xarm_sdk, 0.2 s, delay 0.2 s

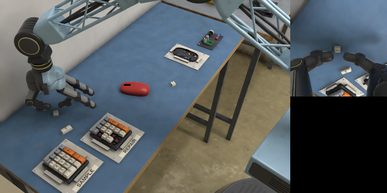R 763 435 32, -1 0 -100, -57 -82 1, 20, tips 0 -23 158, 30 125 157, 0 21 160, -30 124 157. Base. Camera 83 747 780, 47 -53 -71, -74 -67 1
arm.set_servo_cartesian([763.1, 435.2, 32.1, 179.7, 0.3, -35.0])
arm.set_gripper_position(113)
arm.move_thumb(0.0, -22.9, 157.8)
arm.move_index(30.3, 124.5, 156.9)
arm.move_middle(0.0, 20.6, 159.8)
arm.move_ring(-30.3, 124.0, 157.4)
base.move(0.0, 0.0, 0.0)

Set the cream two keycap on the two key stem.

arm.set_servo_cartesian([763.8, 436.8, 10.7, 179.5, 0.4, -34.1])
arm.set_gripper_position(115)
arm.move_thumb(0.0, -22.6, 157.7)
arm.move_index(30.3, 124.3, 157.1)
arm.move_middle(0.0, 20.7, 160.2)
arm.move_ring(-30.3, 123.4, 157.6)
